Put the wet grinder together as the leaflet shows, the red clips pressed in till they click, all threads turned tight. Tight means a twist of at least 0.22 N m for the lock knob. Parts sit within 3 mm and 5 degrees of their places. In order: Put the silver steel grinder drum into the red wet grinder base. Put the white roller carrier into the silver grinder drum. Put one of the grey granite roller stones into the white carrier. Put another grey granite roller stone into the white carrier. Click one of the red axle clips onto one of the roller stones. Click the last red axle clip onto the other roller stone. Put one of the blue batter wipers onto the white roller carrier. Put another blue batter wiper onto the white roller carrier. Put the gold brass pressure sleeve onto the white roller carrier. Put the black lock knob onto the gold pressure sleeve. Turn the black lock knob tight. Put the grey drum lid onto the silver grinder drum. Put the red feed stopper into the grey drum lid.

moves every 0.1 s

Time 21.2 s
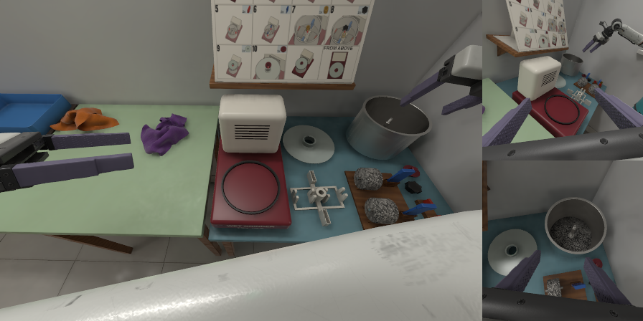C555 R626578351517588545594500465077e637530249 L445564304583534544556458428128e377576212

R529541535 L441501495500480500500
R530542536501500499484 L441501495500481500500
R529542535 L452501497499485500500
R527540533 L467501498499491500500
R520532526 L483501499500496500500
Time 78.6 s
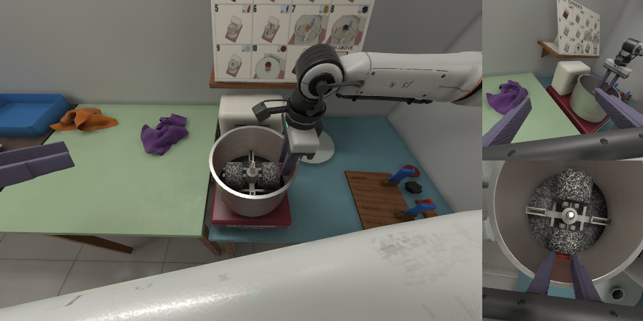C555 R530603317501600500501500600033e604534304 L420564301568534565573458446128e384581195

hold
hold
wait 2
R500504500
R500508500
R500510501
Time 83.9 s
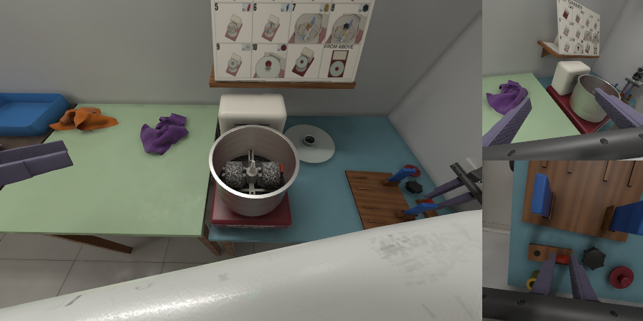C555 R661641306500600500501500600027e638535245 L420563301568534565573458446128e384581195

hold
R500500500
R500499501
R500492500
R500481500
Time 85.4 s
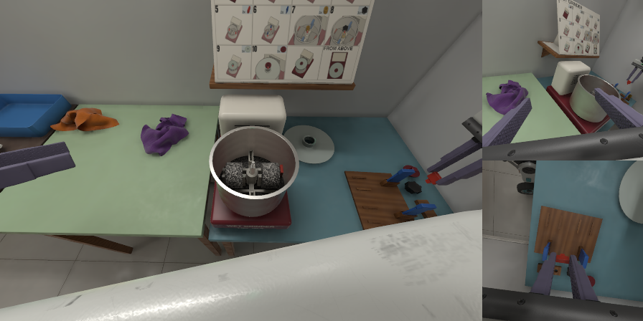C555 R626599308501600501501499600027e638533233 L420564301568534565573458446128e384581195

R434487505e501503521
R435486504e501502528
R435486504
R435486504
R436486504
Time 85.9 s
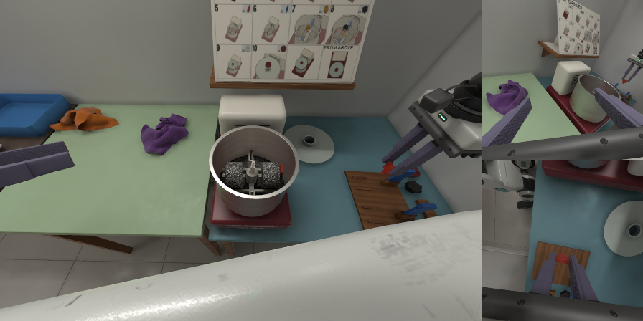C555 R591591310501600501501499600027e637534249 L420564301568534565573458446128e384581195

R436486505
R436486505
R436486504
R436486504e467490560
R437486504
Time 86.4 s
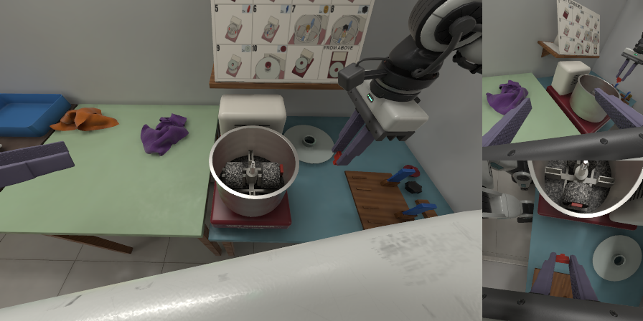C555 R556583313501600500501500600027e626531282 L420564301568534565573458446128e384581195

R437486505
R437486504
R437485504500500500500e445486543
R437485504e442484536
R437486505e441486529
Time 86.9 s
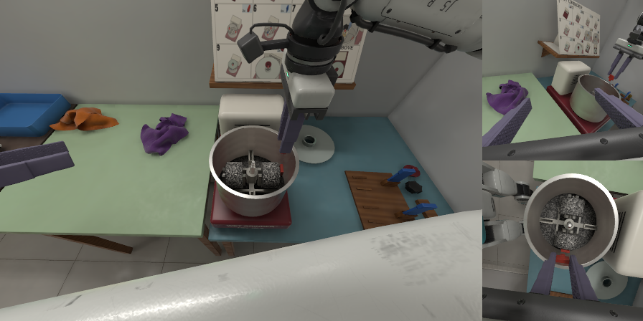C555 R521575315502600500501500600027e597524308 L420564301568534565573458446128e384581195

R437486505e441487522
R437487504e441485515
R439491504e442490510
R449510504e454501506
R463531504
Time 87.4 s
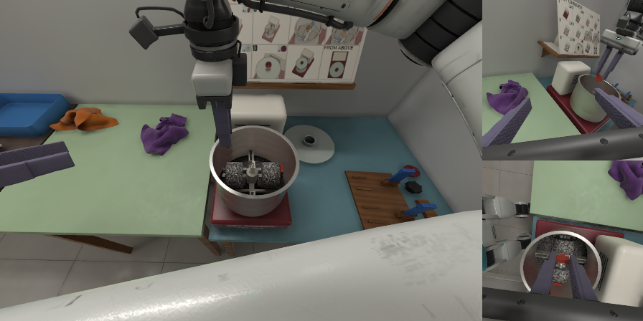C555 R490574317502600500501500600027e565518316 L420564301568534565573458446128e384581195

R480547503
R494552502
R500542501
R501526500
R501513500
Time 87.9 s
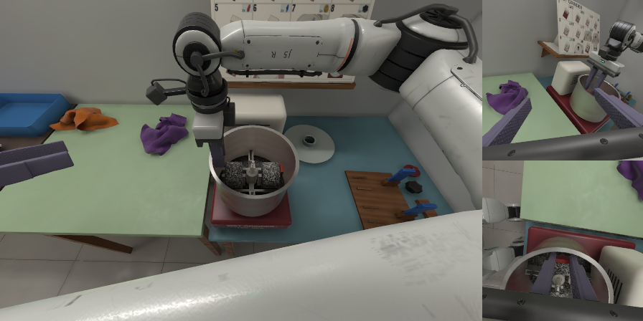C555 R487595318501600500501500600027e561529317 L420564301568534565573458446128e384581195

hold
hold
hold
R500503500501500499500
R500506501
R499510500500500499500
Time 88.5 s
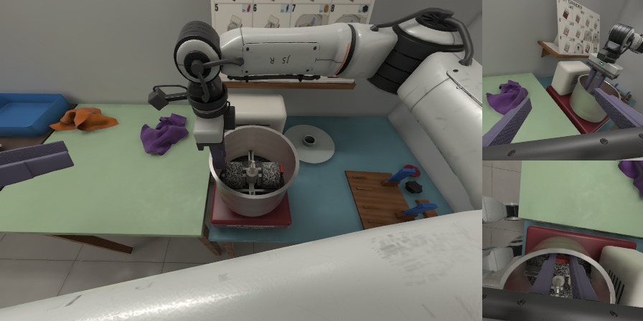C555 R487596318502600501501499600027e561530318 L420564301568534565573458446128e384581195

R500512500
R500513500
R500514500
R500512500
R500509500
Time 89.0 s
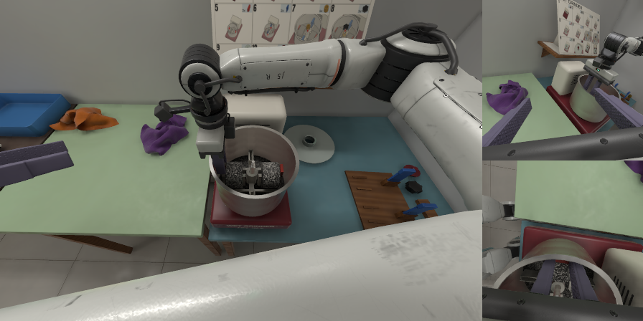C555 R487603318502600501501499600027e560534318 L420564301568534565573458446128e384581195

R500506500
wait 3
R500499500500500500510
R500500500500500500506
R500500500
hold
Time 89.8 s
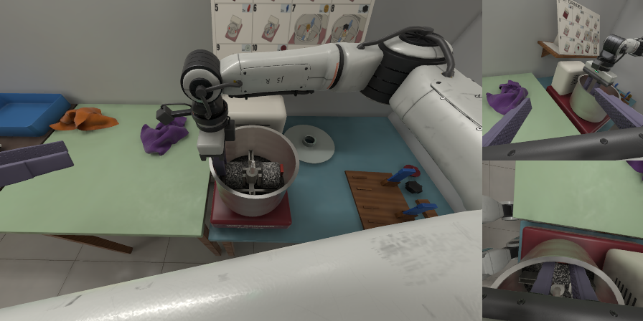C555 R487605318502600501501499600028e560534318 L420564301568534565573458446128e384581195

hold
hold
R500497500
R500492499
R500492499
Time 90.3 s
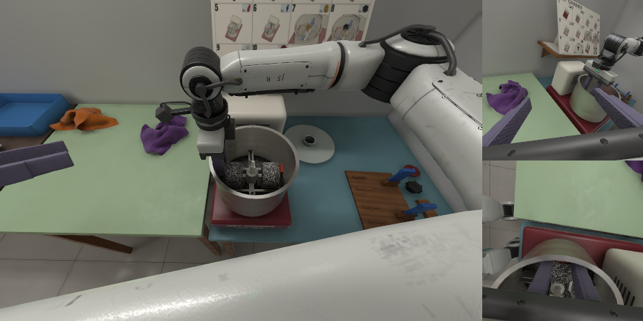C555 R487603318502600501501499600033e560534318 L420564301568534565573458446128e384581195

R500496500
hold
hold
R500500500500500500483
hold
hold
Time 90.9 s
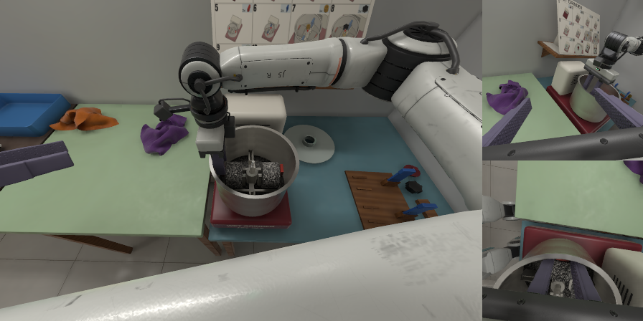C555 R487602318502600501501499600027e560533318 L420564301568534565573458446128e384581195

hold
hold
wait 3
R500504500
R500508500
R500509500
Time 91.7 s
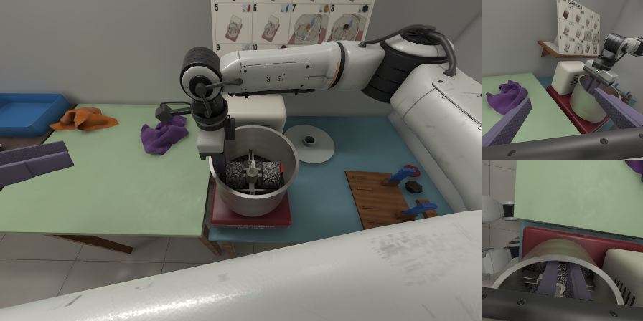C555 R487604318502600501501499600016e560534318 L420564301568534565573458446128e384581195

R500509500
R500508500
hold
hold
R501498500
R501486500
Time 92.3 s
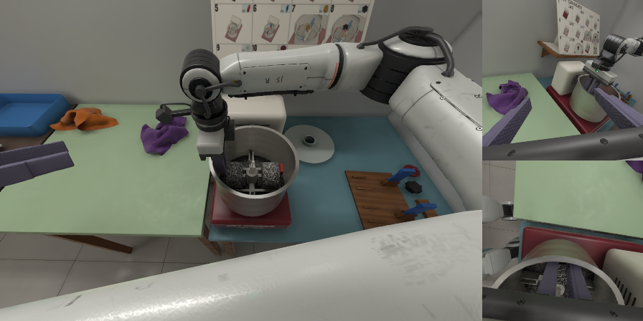C555 R487604318502600501501499600016e560534318 L420564301568534565573458446128e384581195

R500465500
R500449500
R505443499
R513446498500500500503
R532464496500501500500
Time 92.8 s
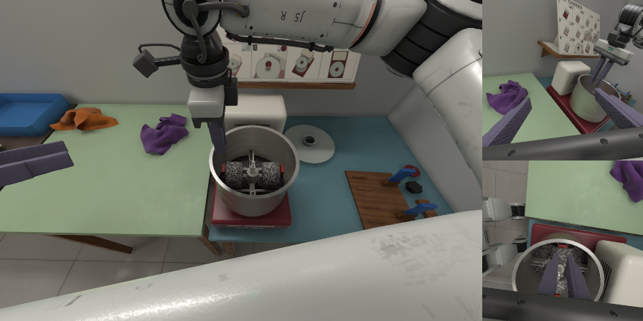C555 R489579318502600501501499600016e563522317 L420564301568534565573458446128e384581195

R549486493500501500505
R559504492
R561514492
R562518491499501500500
R563518491499501500504e562512471
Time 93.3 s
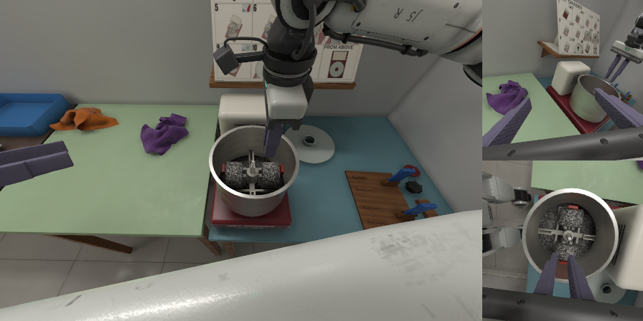C555 R520579313501600501502498600021e594525310 L420564301568534565573458446128e384581195

R563518491
R562518490499501499500
R562518490
R562518491499501499505
R562517491
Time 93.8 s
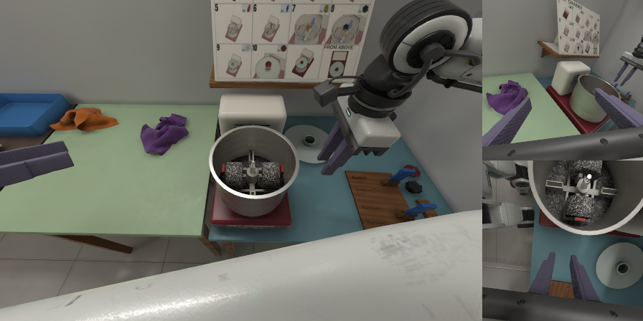C555 R551588309500600501503499600030e624532284 L420564301568534565573458446128e384581195

R562517491
R562517491
R562517491500501500504
R562516491
R562516491e505499444
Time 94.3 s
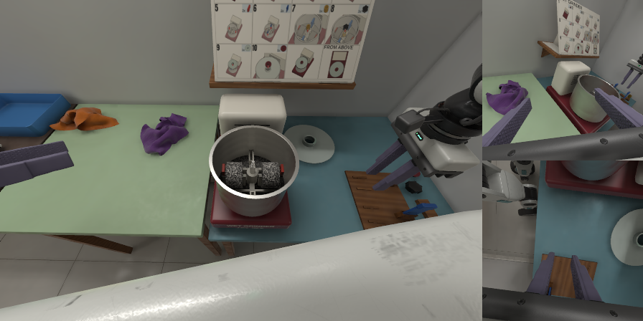C555 R588598303500600500505500600034e638533246 L420564301568534565573458446128e384581195

R562516492e501501451
R561517492500501499504e498499458
R561517492e497498467
R561516491
R557516492500500500500
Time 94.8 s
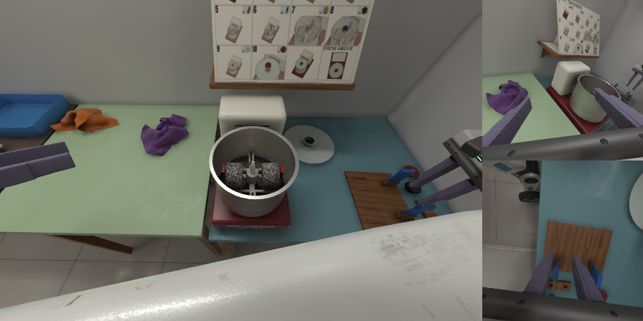C555 R622608298500600500506500600038e636533225 L420564301568534565573458446128e384581195

R549516493
R530516496
R512514499500501499503e500502499
R503508500e500503499
R501502501500500499500
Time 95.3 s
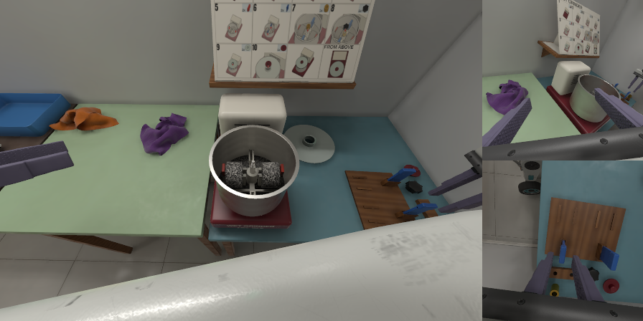C555 R637615296499600500507500600038e636532222 L420563301568534565573458446128e384581195

hold
hold
R499500500
hold
hold
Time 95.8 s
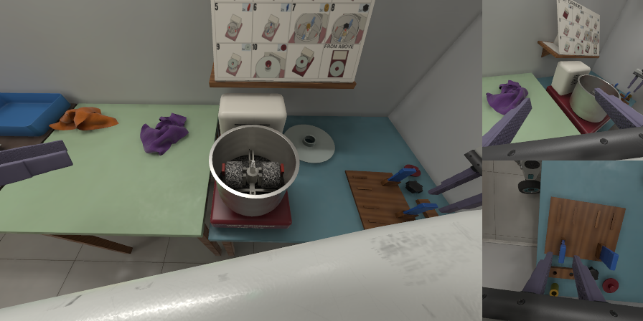C555 R637615296500600500507500600041e636532223 L420563301568534565573458446128e384581195

R499507500
R499514499
R500517500
R500516500
R500515500
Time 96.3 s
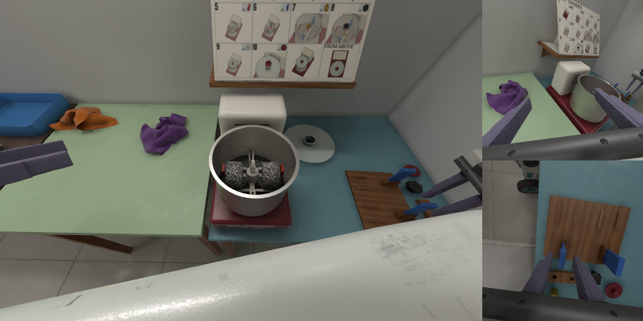C555 R637621296500600500506500600041e636532224 L420563301568534565573458446128e384581195

R500513499501500500460
R500507499
R500502500
hold
hold
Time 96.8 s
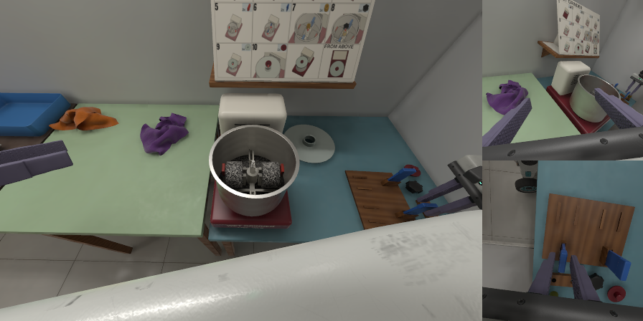C555 R637625296500600501506499600019e636532225 L420563301568534565573458446128e384581195

hold
hold
hold
R500498500
R500491500
R500483500e499501494
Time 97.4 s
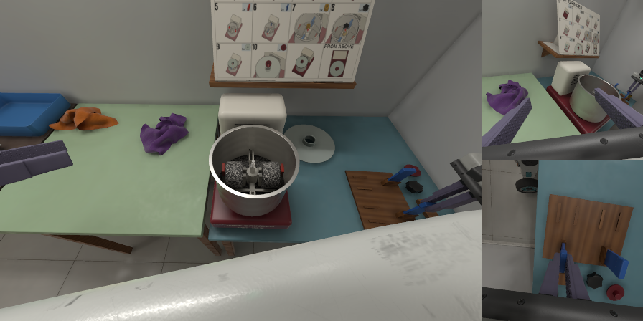C555 R637622296500600501506499600012e636531224 L420563301568534565573458446128e384581195

R499477500500501500500e499503495
R497474500499504500500
R490467501499513500500
R481461502500521500500
R468459504500522500500e500501502
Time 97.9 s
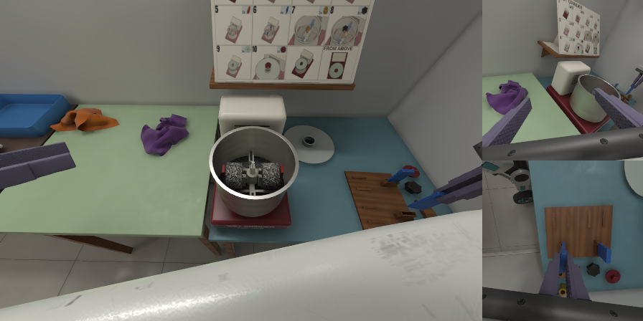C555 R630605297500600501529499596012e636532221 L420564301568534565573458446128e384581195

R457461506500520500500e502503512
R449463507499520501500e504503522
R446463508499520501500e505502530
R445463508500520501500e504502538
R445464508500520501500
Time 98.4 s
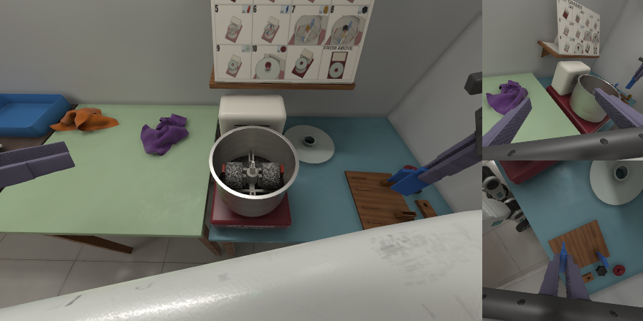C555 R602584301501600501563499578012e638534234 L420564301568534565573458446128e384581195

R445464508499520501500
R445464508499520501500
R444466510500520501500
R443469512500520501500
R442475515499521501500
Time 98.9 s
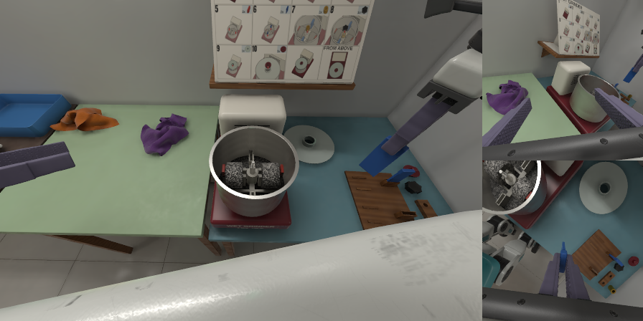C555 R575567305500600500585499553012e632531269 L420564301568534565573458446128e384581195

R440481518499520501500e463483564
R438489521500516501500e461472551
R439495525501513501500e460467540
R441501528501511501500e457474536
R442508530501510501500e454486535
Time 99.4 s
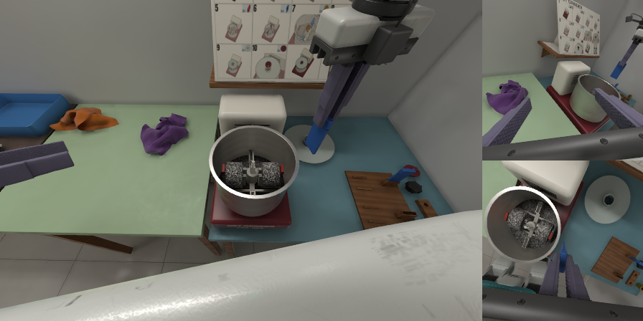C555 R539561319501600499597500524012e610517297 L420564301568534565573458446128e384581195

R443512532501510501500e452493532
R444515532501510501500
R447523530501511501500
R454532527501511501500
R471544520501509501500
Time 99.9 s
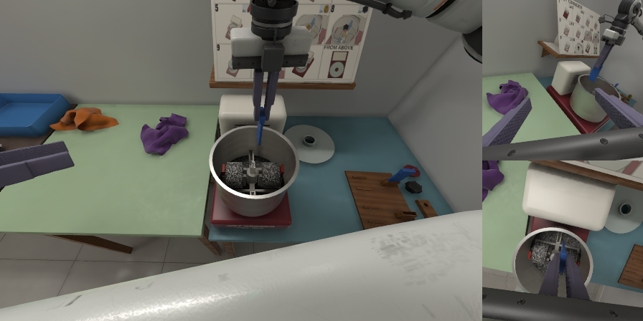C555 R511574334501600499600499505012e583517312 L420564301568534565573458446128e384581195

R487552512501507501500
R496543506
R499528502501502501500
R500514500
hold
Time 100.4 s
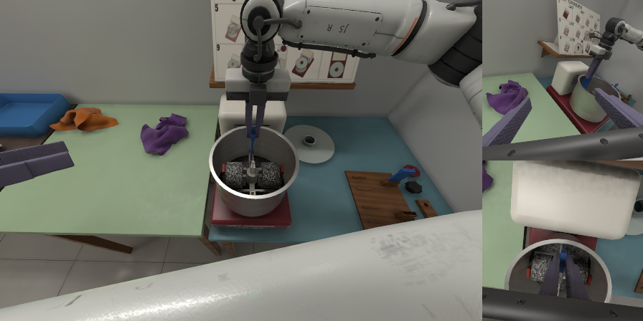C555 R509590337500600500600500499012e581525314 L420564301568534565573458446128e384581195

hold
hold
R501500501
R501502501499500500500
R501505501
R501506501499499500500
